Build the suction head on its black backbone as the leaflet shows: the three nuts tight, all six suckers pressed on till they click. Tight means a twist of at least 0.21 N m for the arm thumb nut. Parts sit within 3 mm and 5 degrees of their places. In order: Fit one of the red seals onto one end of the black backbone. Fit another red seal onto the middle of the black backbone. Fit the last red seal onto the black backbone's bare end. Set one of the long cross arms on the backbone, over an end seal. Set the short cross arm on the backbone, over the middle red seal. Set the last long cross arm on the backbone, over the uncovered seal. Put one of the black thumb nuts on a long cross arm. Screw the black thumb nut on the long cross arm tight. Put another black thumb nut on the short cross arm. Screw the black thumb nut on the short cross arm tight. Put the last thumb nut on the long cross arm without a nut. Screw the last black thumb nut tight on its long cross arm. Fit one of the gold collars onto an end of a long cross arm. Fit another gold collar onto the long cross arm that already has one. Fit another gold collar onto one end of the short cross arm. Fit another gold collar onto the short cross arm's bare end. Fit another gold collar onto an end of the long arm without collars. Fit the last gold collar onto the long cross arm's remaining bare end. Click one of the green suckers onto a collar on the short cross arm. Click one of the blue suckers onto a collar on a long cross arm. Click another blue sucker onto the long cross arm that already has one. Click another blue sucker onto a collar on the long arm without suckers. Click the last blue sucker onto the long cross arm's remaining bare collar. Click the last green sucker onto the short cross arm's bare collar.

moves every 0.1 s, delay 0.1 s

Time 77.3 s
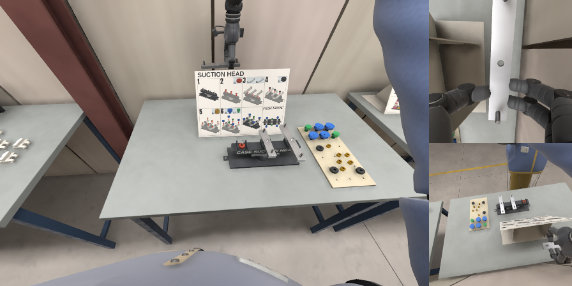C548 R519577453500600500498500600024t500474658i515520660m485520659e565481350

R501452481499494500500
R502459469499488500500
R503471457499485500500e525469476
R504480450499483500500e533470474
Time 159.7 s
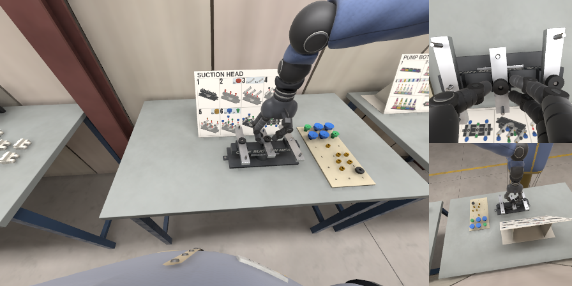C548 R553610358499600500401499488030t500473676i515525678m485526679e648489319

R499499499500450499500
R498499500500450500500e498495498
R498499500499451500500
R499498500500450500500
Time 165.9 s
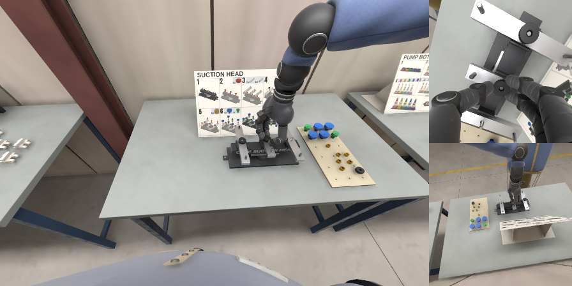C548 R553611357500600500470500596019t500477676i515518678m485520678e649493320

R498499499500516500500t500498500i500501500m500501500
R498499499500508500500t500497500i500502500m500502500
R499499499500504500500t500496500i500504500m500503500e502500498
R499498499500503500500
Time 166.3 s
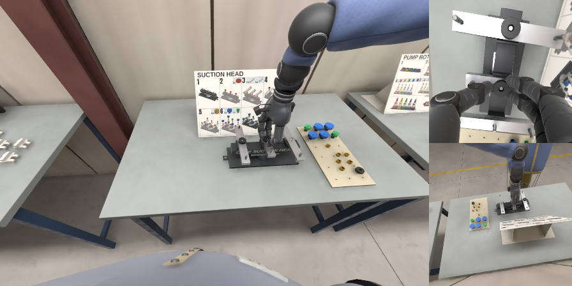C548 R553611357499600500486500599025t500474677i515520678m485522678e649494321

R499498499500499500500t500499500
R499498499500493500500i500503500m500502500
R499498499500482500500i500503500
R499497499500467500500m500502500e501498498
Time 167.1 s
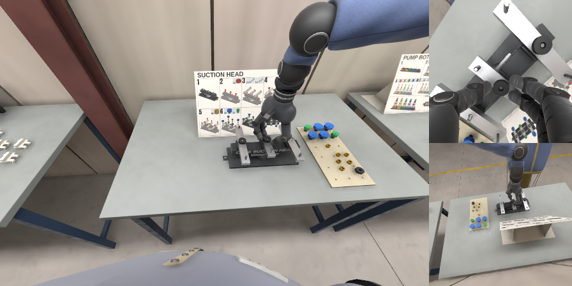C548 R553610358499600500421499562030t500473677i515525678m485526678e649491320

R499499500500452499500
R499499500500452500500e499496498
R499499500500451500500
R499498499500450500500
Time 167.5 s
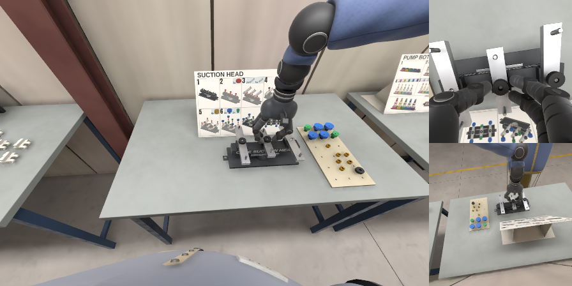C548 R553610358500600500400500495030t500473677i515525678m485526678e648489319

R498499499500450500500e500497498
R499499500500450500500
R498498500500450499500e497495499
R498498500500450499500
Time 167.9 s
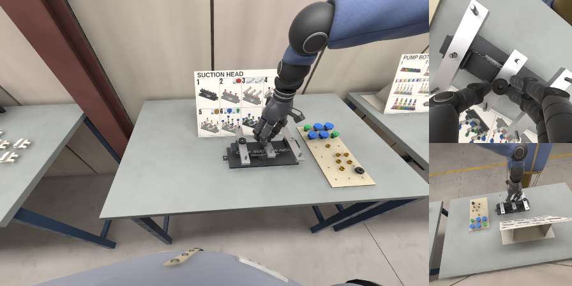C548 R553610358500600500429500430030t500473677i515525678m485526678e647487319

R498499500500450499500e498495499
R499499499499450500500
R498499499499450500500e499496499
R498499499500451500500
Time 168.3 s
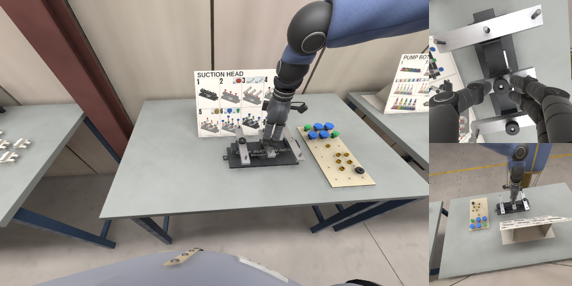C548 R553610358500600499494499400030t500473677i515525678m485526678e645485319

R498499499500451500500e499495498
R498499499500450500500
R498498499500450500500e498496498
R498498498500450500500
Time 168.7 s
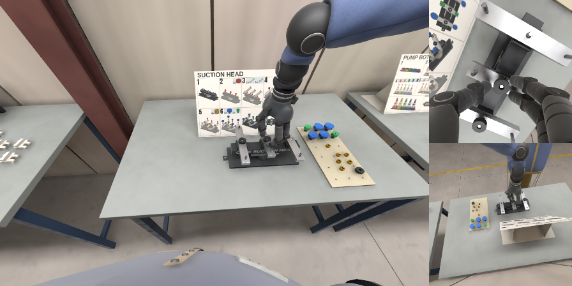C548 R552610358500600500562500422030t500473677i515525678m485526678e644482318

R499498498500450500500e500496497
R499499498500450500500
R499499499500450500500e499496497
R498499499500450500500
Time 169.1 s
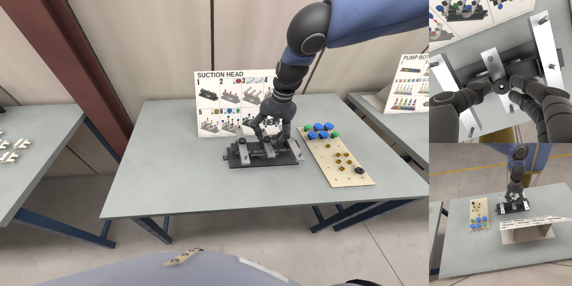C548 R552610358500600500599500483030t500473677i515525678m485526678e643480317

R498499498500450500500e499496497
R499500498500450500500
R500500499500450500500
R500500499499450500500e499497498
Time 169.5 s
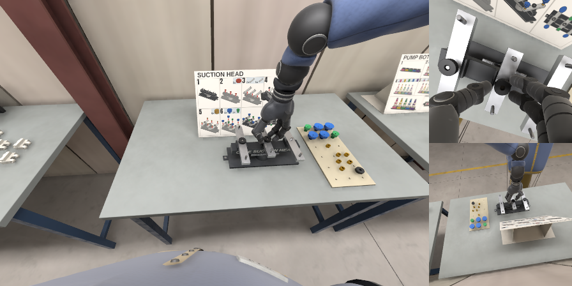C548 R553610358500600501585500553030t500473677i515525678m485526678e642478317

R499499499499454500500
R498499499500468500500
R499499499501482500500t500505500i500495500m500494500
R500499499500491500500
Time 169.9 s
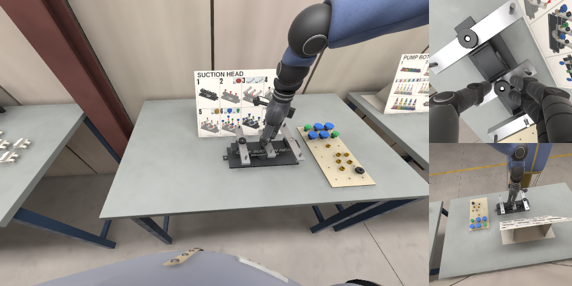C548 R553611358499600500549500587029t500474677i515525678m485525678e641477316

Rt500505500i500495500m500494500
R499499499500499499500t500505500i500495500m500499500
Rt500502499i500499499m500498499
Rt500505498i500497499m500495498
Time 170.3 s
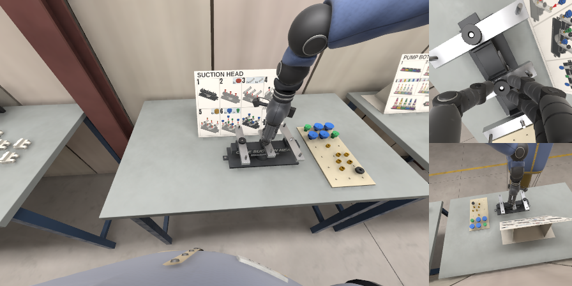C548 R553611357500600500546500589021t500478677i515521679m485522679e641476316

Rt500507497i500494498m500492497
Rt500508497i500493498m500491497
R499498499500501500500t500508497
R498498499500514500500e503502500
R498498499500533500500
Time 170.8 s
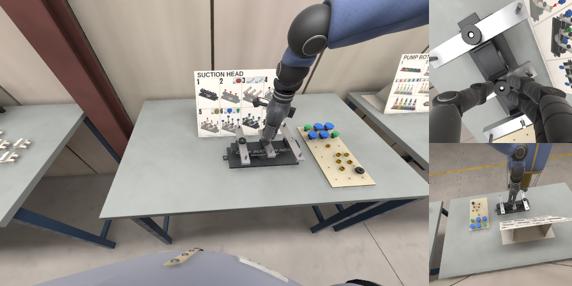C548 R553611357500600500552500585019t500478676i515520678m485520678e641477316

R498498499501545500500e504506501
R498498499501549500500
R498498499500549500500e504506501
R498499500500548500500
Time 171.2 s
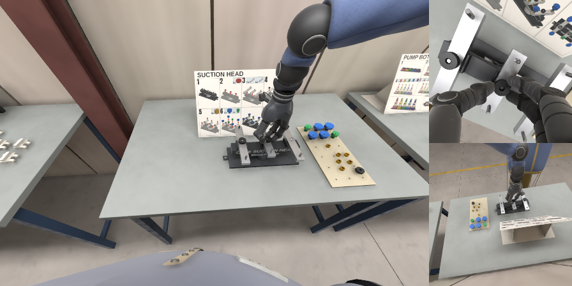C548 R552611358500600500594500533019t500479676i515520678m485521678e642479317

R498498499500548500500e504507502
R499498499501549500500
R499498499501549500500e505507501
R499498499500549500500
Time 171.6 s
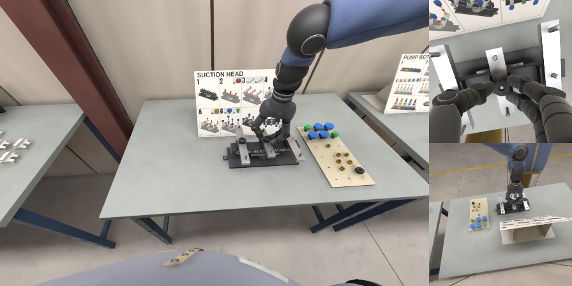C548 R553611358500600500593500464019t500478676i515520678m485520678e643481318

R498498499500548500500e504506501
R499499499500548500500
R499498498500549500500e504507501
R499498498500549500500
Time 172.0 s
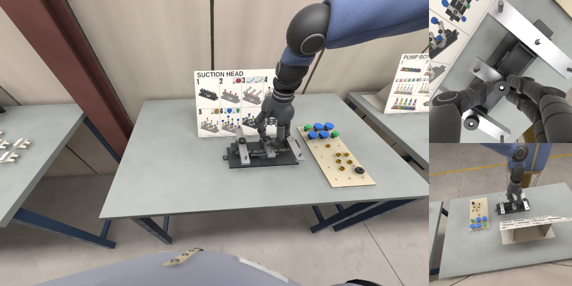C548 R553611358500600500547500412019t500478676i515520678m485520678e644483318

R498498498501548500500e504507501
R498499499501548500500t500509497m500494498
R498499498500549500500e504507501
R499498498500549500500
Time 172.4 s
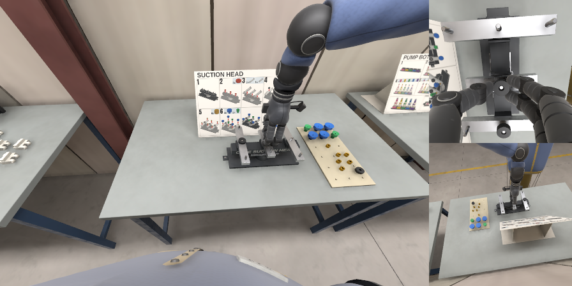C548 R553611358500600500478500402019t500478676i515519678m485519678e645486319

R498498498500549500500e504507500
R498499498500548500500
R498498498500548500500e505507500
R498498498500548500500
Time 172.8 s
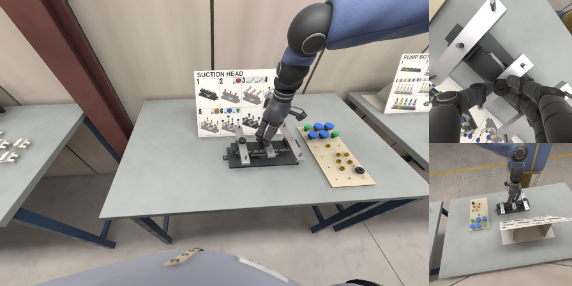C548 R553611358500600499420500440019t500477677i515519678m485519678e647488319

R498499498501549500500e505506500
R498499498501549500500
R498498498500549500500e505507500
R498499498500549500500
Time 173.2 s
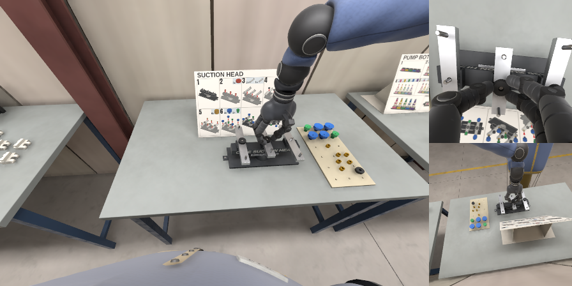C548 R553611358500600500400500508019t500477677i515519678m485519678e648490320

R498499498500548500500e505506500
R498498498500548500500
R498498498501549500500e505506499
R497499498501549500500
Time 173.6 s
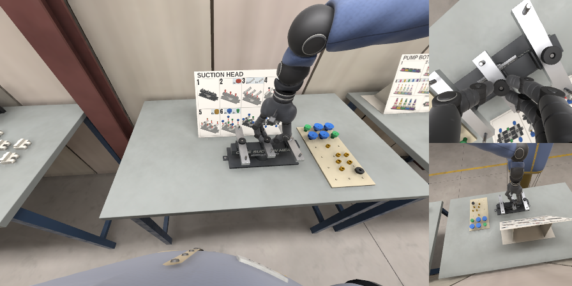C548 R553611357500600500429500571019t500478676i515519678m485520678e649492320

R497498498500548500500e504506500
R497499499500540500500t500505498i500498499m500497499
R498499499500527500500t500499500i500499500m500499500
R498498499500516500500t500498500i500501500m500501500
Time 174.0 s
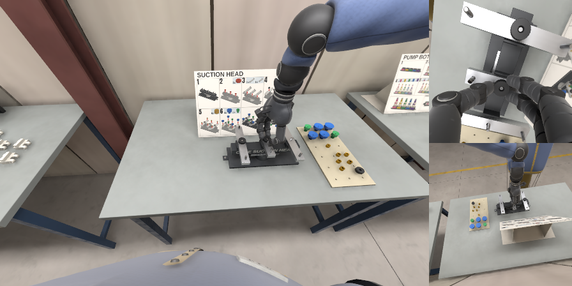C548 R553611357500600500479500598020t500477676i515520678m485520678e649494321

R498498499500508500500t500497500i500503500m500502500
R498499499501504500500t500496500i500504500m500503500
hold
R499498499500498500500t500499500m500502500
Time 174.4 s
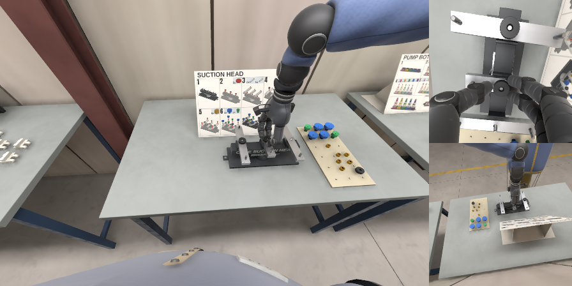C548 R553611357500600500487499599028t500473677i515523678m485523678e649494321

R499497499500492500500i500502500m500502500e502498497
R499497499500481500500
R499498499500466500500
R500498500499456500500i500501500e501498498
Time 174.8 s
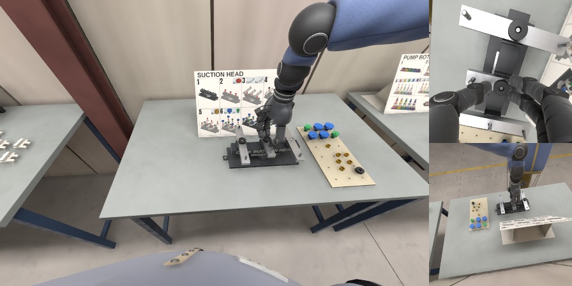C548 R553610357499600500460499592029t500473677i515525678m485525678e649493320

R500498500499452500500
R499498500500452500500e499496498
R499500499500452500500
R499499499500452500500e499496498
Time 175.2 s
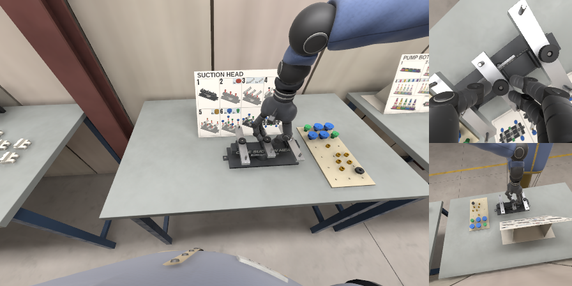C548 R553611358499600499411500545030t500473677i515525678m485525678e649491320

R499499500500452500500
R499498500500451499500e500495498
R499499500500450499500
R498498500500450500500e499496498
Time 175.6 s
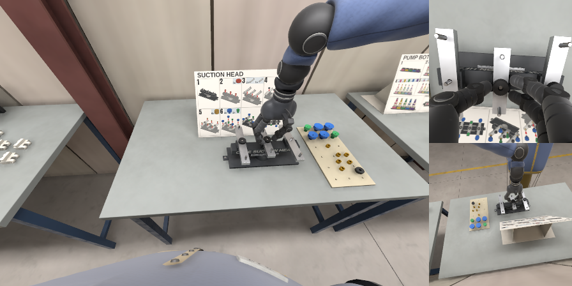C548 R553610358500600500403500475030t500473677i515525678m485525678e647489320

R498499500500450500500
R499499499500451500500e499496498
R499499499500450500500
R498498500500450500500e498496498
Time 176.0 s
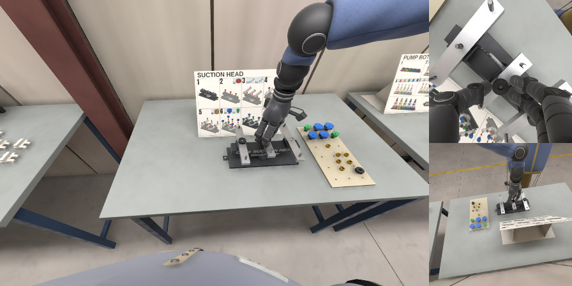C548 R553610358500600500444500417030t500473677i515525678m485525678e646487319

R498498500500450500500
R498498499500450499500e498495499
R498499499500450499500
R498499499500450500500e498496499
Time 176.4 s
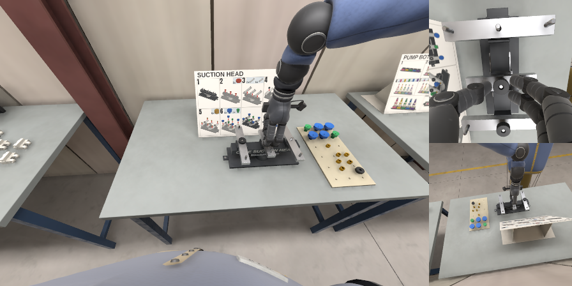C548 R553610358501600500514500401030t500473677i515525678m485525678e644484319

R498499499499450500500
R499498498500450500500e499496497
R498499498500451500500
R498499498500450500500e500496497
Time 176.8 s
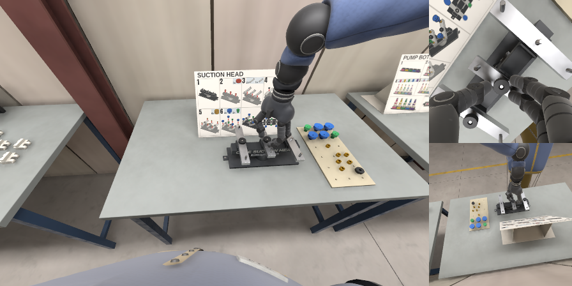C548 R552610358500600500576500436030t500473677i515525678m485525678e643482318

R499499499500450500500
R499498499500450500500e501496496
R499498499500450500500
R498499498500450500500e498497498
